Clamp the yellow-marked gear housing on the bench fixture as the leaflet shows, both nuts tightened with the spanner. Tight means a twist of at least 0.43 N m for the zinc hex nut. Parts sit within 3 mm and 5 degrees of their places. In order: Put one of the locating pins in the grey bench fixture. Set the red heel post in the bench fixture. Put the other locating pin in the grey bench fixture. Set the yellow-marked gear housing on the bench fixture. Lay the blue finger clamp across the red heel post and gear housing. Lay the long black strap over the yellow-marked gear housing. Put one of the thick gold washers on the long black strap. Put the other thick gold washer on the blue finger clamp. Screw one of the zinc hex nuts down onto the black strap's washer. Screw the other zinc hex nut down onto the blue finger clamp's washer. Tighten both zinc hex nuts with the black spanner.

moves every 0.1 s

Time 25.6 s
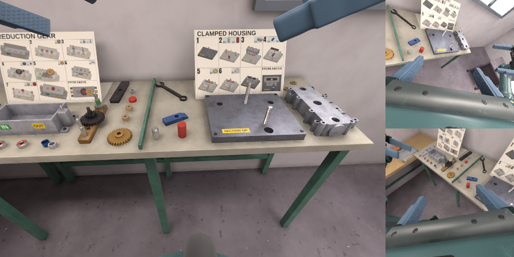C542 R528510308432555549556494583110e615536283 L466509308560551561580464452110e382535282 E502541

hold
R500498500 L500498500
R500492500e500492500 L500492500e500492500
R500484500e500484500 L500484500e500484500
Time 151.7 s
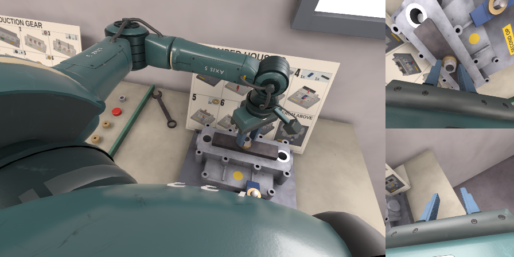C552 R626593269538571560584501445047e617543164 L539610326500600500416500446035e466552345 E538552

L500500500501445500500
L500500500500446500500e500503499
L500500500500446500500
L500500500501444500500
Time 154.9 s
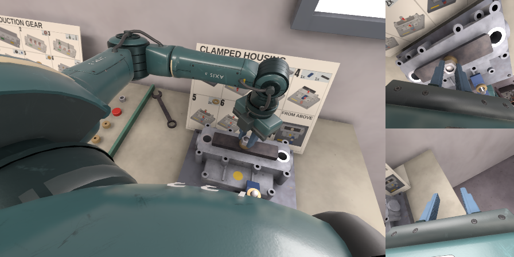C552 R626593269538571560584501445047e617543164 L539611326500600500547500412023e466557344 E538552

L500500500499555500500
L500500500499556500500
L500500500499555500500
L500500500499554500500
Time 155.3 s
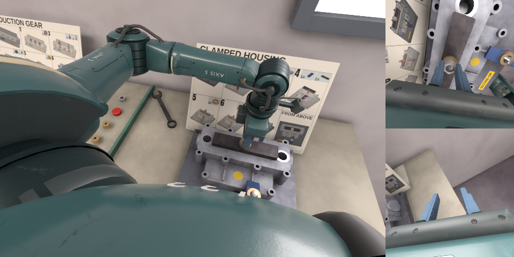C552 R626593269538571560584501445047e617543164 L539611326499600501469500405023e467555345 E538552

L500500500499555500500
L500500500499556500500
L500499500499556500500
L500499500498555500500
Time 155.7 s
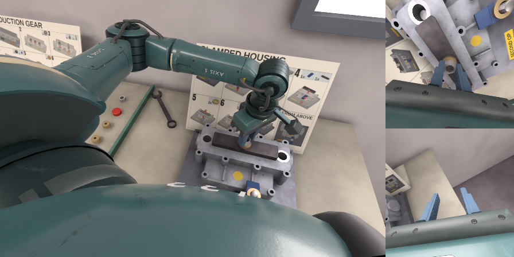C552 R626593269538571560584501445047e617543164 L539611326500600501410500457023e467552345 E538552

L500499500498555501500e501490502
L500499500499554501500
L500499500499555500500
L500499500499556500500
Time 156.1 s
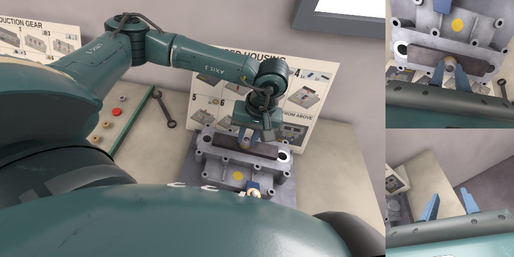C552 R626593269538571560584501445047e617543164 L539611326500600500406500535023e467549346 E538552

L500499500499556500500
L500499500500555500500
L500499500500555500500
L500499500499555500500
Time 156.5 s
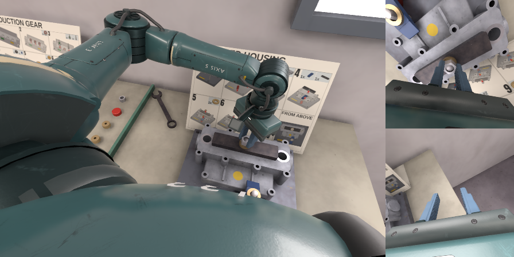C552 R626593269538571560584501445047e617543164 L539611326500600500461500592023e467548346 E538552

L500499500499552500500
L500499500500532500500
L500499500500513500500
hold
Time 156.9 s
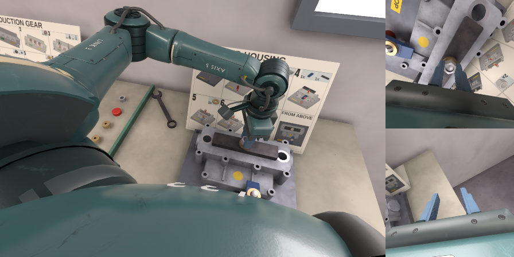C552 R626593269538571560584501445047e617543164 L539611326500600500499500600023e468547346 E538552

hold
L499499500500500500512
hold
hold
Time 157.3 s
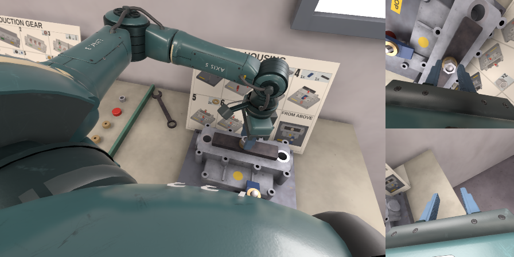C552 R626593269538571560584501445047e617543164 L539611326500600500499500600035e467547346 E538552

hold
L500500500500496500500
L500500500500477500500
L500500500500457500500
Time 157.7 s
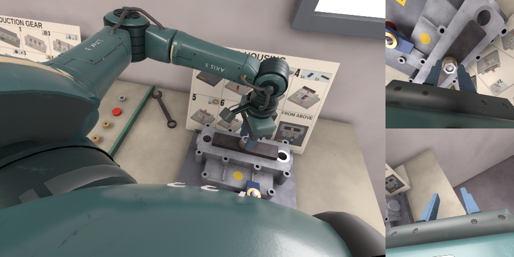C552 R626593269538571560584501445047e617543164 L539611326500600500477500597035e467547346 E538552

L500500500500447500500
L500500500500446500500
L500500500500445501500
L500500500501445501500e500502500
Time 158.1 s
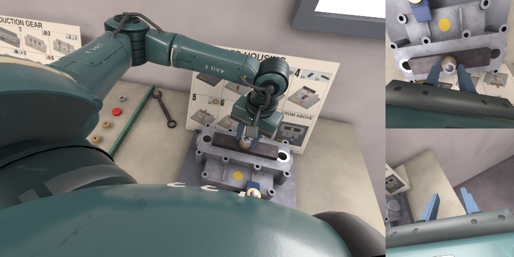C552 R626593269538571560584501445047e617543164 L539611326499600500414500552035e467549346 E538552

L501500500501445500500
L501500499501445500500
L500500500500445500500
L500500500500446500500
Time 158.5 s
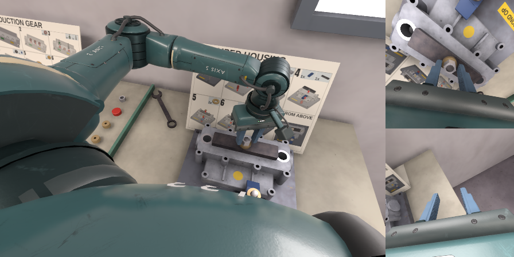C552 R626593269538571560584501445047e617543164 L539611326499600500403499474035e467551346 E538552

L499501500501445500500
L500500500501445500500
L500500500501445500500e500504499
L500500500501445500500
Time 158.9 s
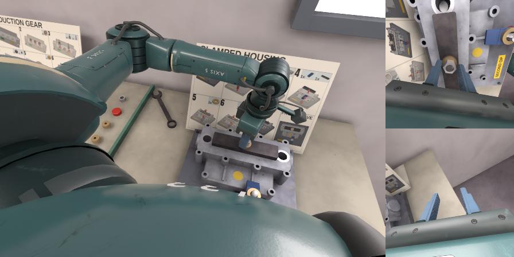C552 R626593269538571560584501445047e617543164 L539611326499600500451500413035e467553345 E538552

L500500500500445500500
L500500500500444500500
L500500500501445500500
L500500500501446500500
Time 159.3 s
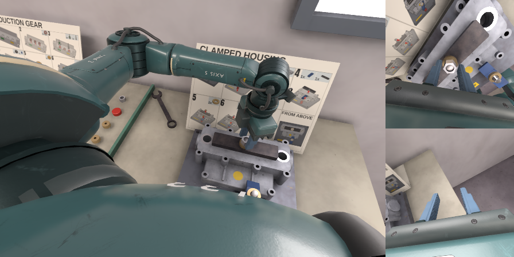C552 R626593269538571560584501445047e617543164 L539611326499600500520500402035e466556344 E538552

L501500500500445500500e500503499
L500500500500445500500
L500500500501445500500
L500500500501444500500
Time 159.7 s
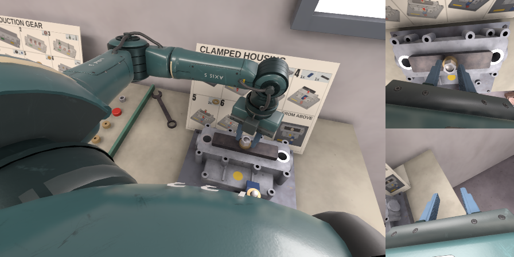C552 R626593269538571560584501445047e617543164 L539611326500600500590500456035e466558344 E538552

L500500500500444500500
L500500500500446500500
L500500500500446501500
L501500500501449500500
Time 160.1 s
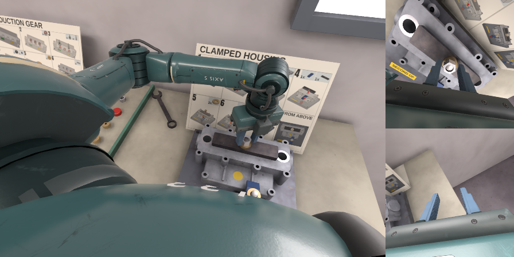C552 R626593269538571560584501445047e617543164 L539611326500600500594500533035e466562343 E538552

L500500500501467500500
L500500500500487500500
hold
hold
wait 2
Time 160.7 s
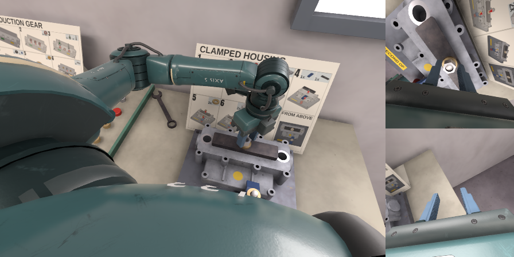C552 R626593269538571560584501445047e617543164 L539611326500600500586500551035e466563342 E538552

hold
L499501500
hold
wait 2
L501500500500501500465
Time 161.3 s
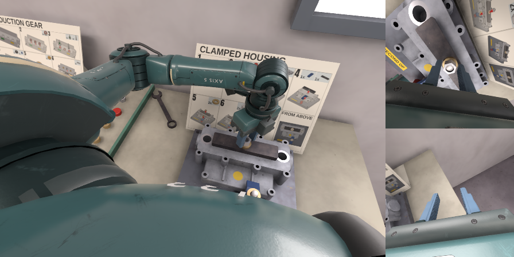C552 R626593269538571560584501445047e617543164 L539612326500600500586500551035e466563342 E538552

hold
hold
L500500500500504500500
L500500500500521500500
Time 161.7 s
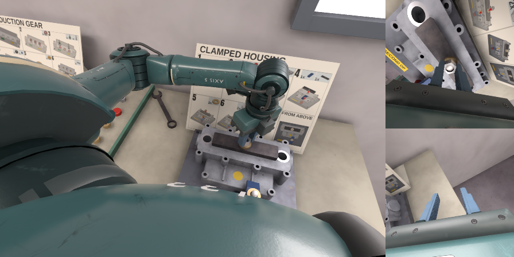C552 R626593269538571560584501445047e617543164 L539612326500600500589500545023e466563342 E538552

L500500500500540500500
L500500500500550500500
L500500500500552500500
L500500500499553500500
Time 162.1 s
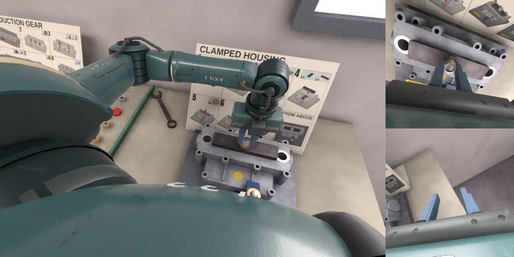C552 R626593269538571560584501445047e617543164 L539612326500600500597500475023e466560343 E538552

L500500500499552500500
L500500500499552500500
L500500500499552500500
L500500500499552500500
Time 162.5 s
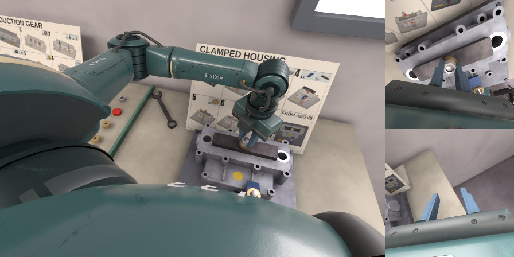C552 R626593269538571560584501445047e617543164 L539612326500600501554501416023e466558344 E538552

L500500500499552500500
L500500500499553500500e501489503
L500500500499549500500
L500500500499530500500
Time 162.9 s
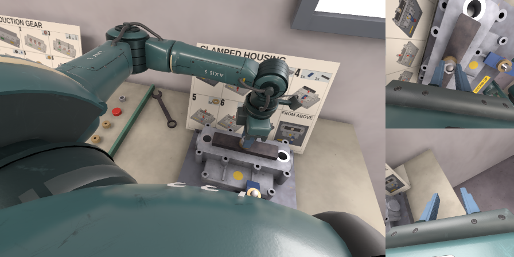C552 R626593269538571560584501445047e617543164 L539611326500600501485501401023e466554345 E538552

L500500500499512500500
hold
hold
L500500499499522500507
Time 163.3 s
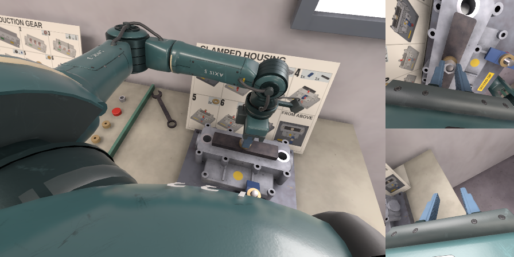C552 R626593269538571560584501445047e617543164 L539611326500600501477501403023e466553345 E538552

L500500499499544500500
L500500499499554501500
L500500499499554501500
L500500499499555500507
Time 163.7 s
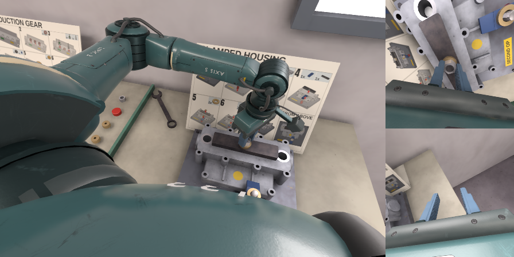C552 R626593269538571560584501445047e617543164 L539611326500600501416500446024e467551345 E538552

L500500499499555500500
L500500499499555500500
L500500499499555500500
L500500499499555500500
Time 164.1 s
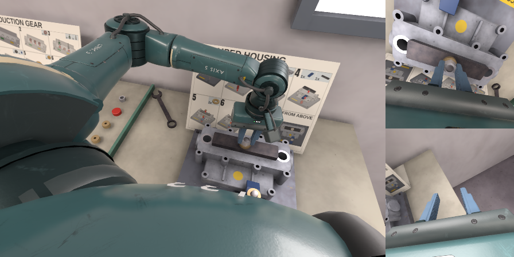C552 R626593269538571560584501445047e617543163 L539611326500600500403500524024e467550346 E538552

L500500499500551500500
L500500499500532500500
L500500500500513500507
L501500501500503500507
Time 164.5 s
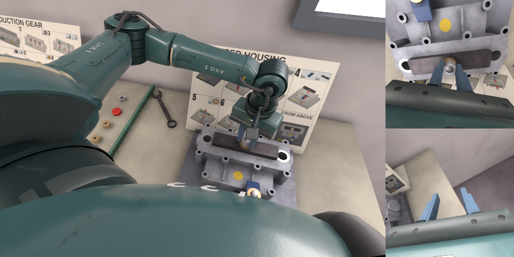C552 R626593269538571560584501445047e617543164 L539612326500600500419500559026e467549346 E538552

hold
hold
hold
L501499501500500500522
hold
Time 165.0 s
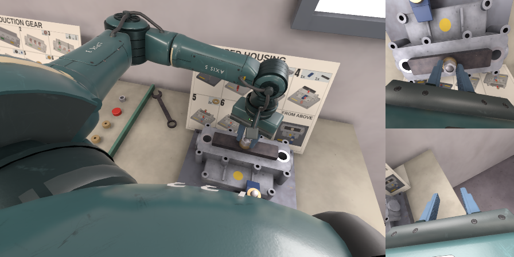C552 R626593269538571560584501445047e617543164 L539611326500600500419500559034e467549346 E538552

L500500500
hold
hold
hold
L500494500
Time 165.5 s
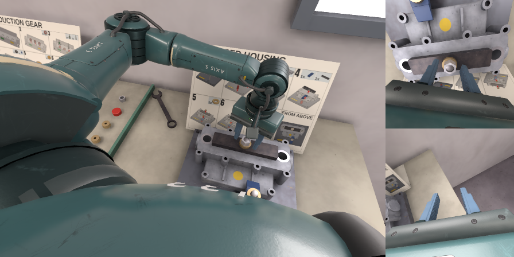C552 R626593269538571560584501445047e617543164 L539611326500600500419500559048e467549346 E538552

L499482501500499500500
L497477503500491500500
L493484506500480500500
L489492508501471500500
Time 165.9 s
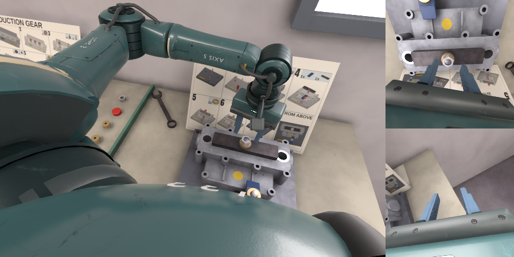C552 R626593269538571560584501445047e617543164 L537604327500600500412500547048e465545347 E538552

L488496509501468500500
L487498509500468500500
L486500509500468500500
L484501511500468500500e483498500
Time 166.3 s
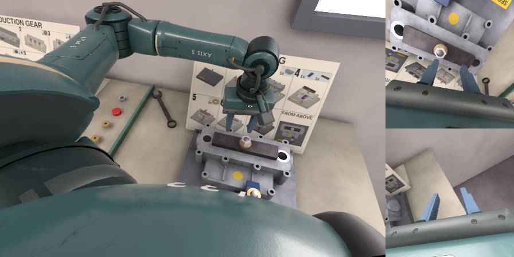C552 R626593269538571560584501445047e617543164 L532603331500600500400500502048e459546347 E538552

L481503513500467500500e480499499
L479504514500467500500e476498499
L477506514500467500500e475499498
L477505515500468500500e476503496
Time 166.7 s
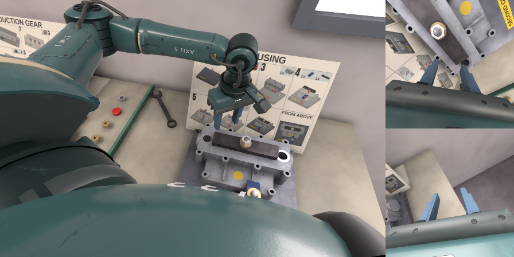C552 R626593269538571560584501445047e617543164 L523604337500600500411501455048e449544346 E538552

L477506515500468501500e476501496
L477506515501468501500e477499496
L476506515501468500500
L476505515500467500500
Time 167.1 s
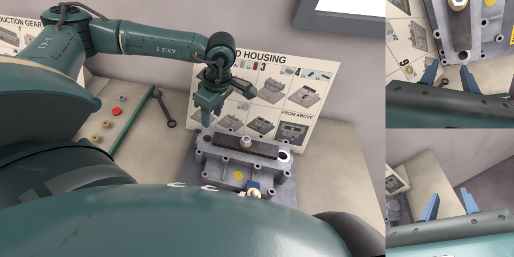C552 R626593269538571560584501445047e617543163 L513607343500600501441501419048e439545344 E538552

L477506515500467500500
L477506515500468500500
L477506515500468500500
L476506515501468501500
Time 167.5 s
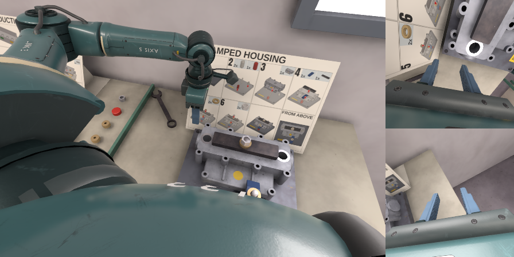C552 R626593269538571560584501445047e617543164 L503609350500600500486500401048e429545341 E538552

L477505515501468501500
L477506515500467500500
L477506515500468500500
L476506515500468500500
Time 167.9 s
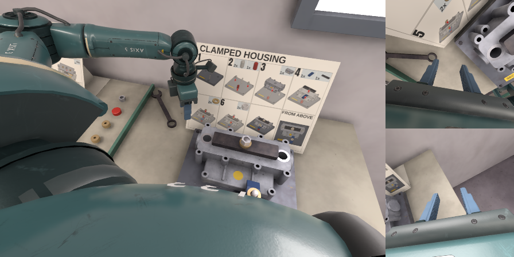C552 R626593269538571560584501445047e617543164 L493612356500600500533500406048e422545338 E538552

L477505515501468500500
L477505515501468500500
L477506515500468500500
L477506515500468500500e489495493
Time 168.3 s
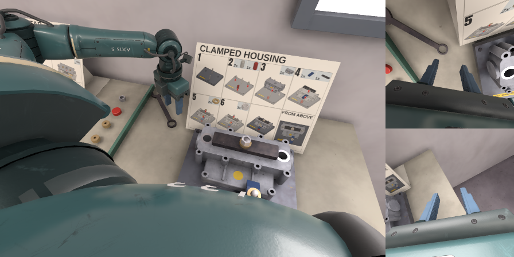C552 R626593269538571560584501445047e617543164 L483614362500600500573500431048e416544334 E538552

L477506515500468501500e490493494
L476506515500468501500
L476506515501467500500
L477505515501468500500
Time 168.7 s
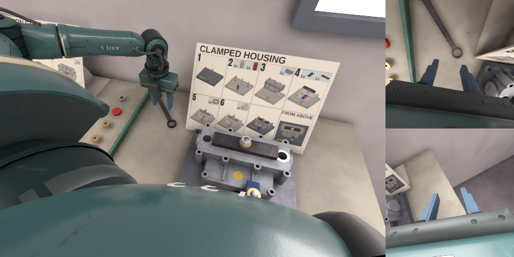C552 R626593269538571560584501445047e617543164 L473617369500600500596500473048e411542331 E538552

L477505515500468500500
L477506515500468500500
L477506515500468500500
L477506515500468500500
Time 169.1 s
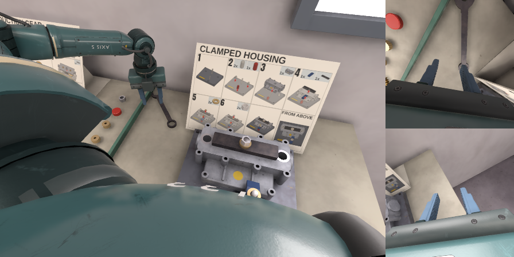C552 R626593269538571560584501445047e617543164 L464619374500600500599500514048e409542329 E538552

L477505515501468500500
L477506515501468501500
L476506515500468501500
L477506515500468500500
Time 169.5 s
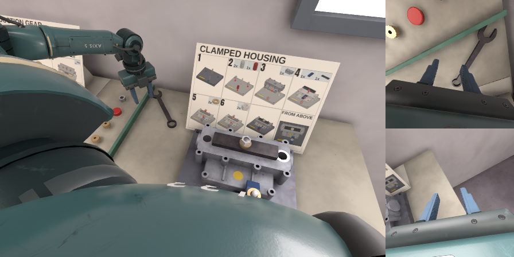C552 R626593269538571560584501445047e617543164 L453622382500600500578500563048e407542328 E538552

L476505515501467500500
L477505515501468500500
L477506515500468500500
L477506515500468500500
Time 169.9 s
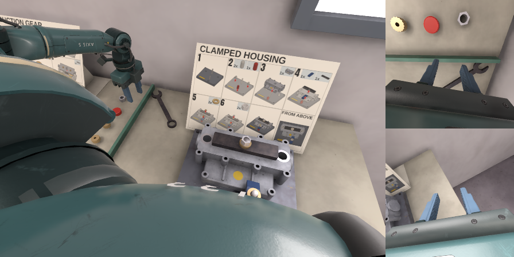C552 R626593269538571560584501445047e617543164 L443624388501600500540499592048e407542328 E538552

L476506515500468501500
L477506515500468501500
L477506515501468500500
L478506515501469500500
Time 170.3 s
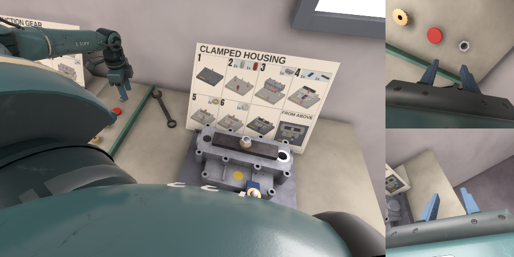C552 R626593269538571560584501445047e617543164 L433627395501600501493500600048e409544329 E538552

L478505515501469500500
L481504513500473500500
L485503509500480501500
L491502505500488501500e505499504
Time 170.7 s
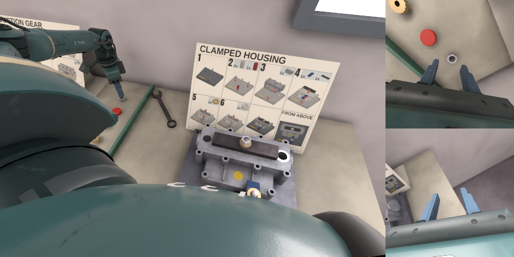C552 R626593269538571560584501445047e617543164 L425628400501600501456500590048e412546331 E538552

hold
L500500501
hold
hold
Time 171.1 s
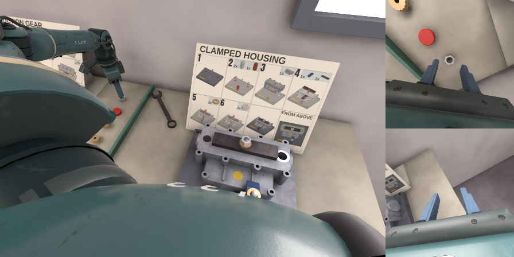C552 R626593269538571560584501445047e617543164 L424629401500600501452499588048e412546332 E538552

L500507500500501500500
L500515500499502500500
L500520500499503500500
L501520501
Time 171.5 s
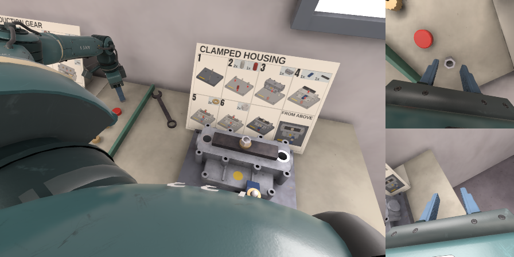C552 R626593269538571560584501445047e617543164 L424634401500600500454500589048e415548333 E538552

L500516500500501500500
L500513500500501500500
L500508500
hold
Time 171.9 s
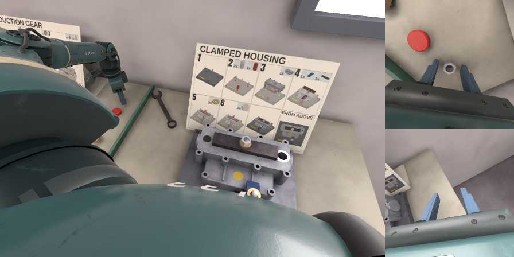C552 R626593269538571560584501445047e617543164 L424640401500600500455500589048e418551334 E538552

hold
hold
L500499500500500500460
L500500500500500500460
L500500500500500500460
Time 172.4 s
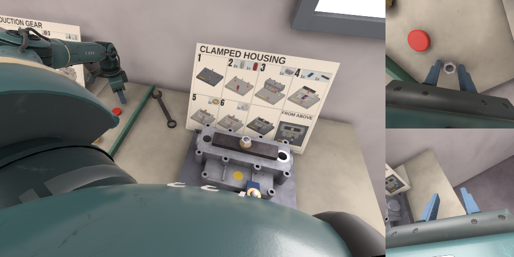C552 R626593269538571560584501445047e617543164 L424640401500600500455500589033e418551334 E538552

L500500500500500500467
hold
hold
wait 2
L501488499500501500500
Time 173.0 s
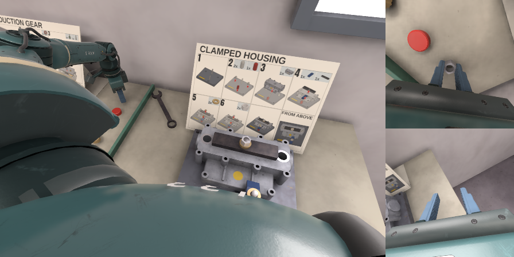C552 R626593269538571560584501445047e617543164 L424640401500600500455500589023e418551334 E538552

L504478497500503500500
L514476486500509500500
L527481474500517500500
L534485466500522500500
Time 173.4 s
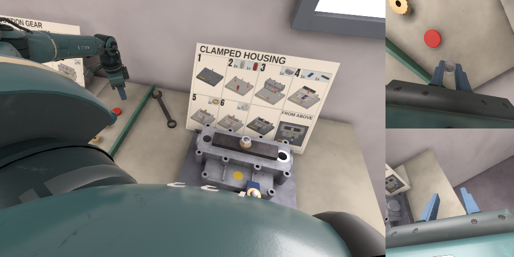C552 R626593269538571560584501445047e617543164 L430631395500600500468500595023e410545330 E538552

L537487463500524500500
L538489463499524500500
L540490463499525499500
L539490463499524499500
